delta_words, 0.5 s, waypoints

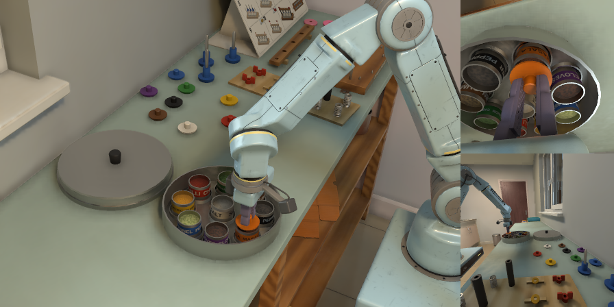R 76 851 940, 1 100 0, -45 0 -90, 15. Camera 920, 3 59 80, 100 -5 0

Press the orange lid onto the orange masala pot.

R right 1 down 24 tipaway 0 close 15
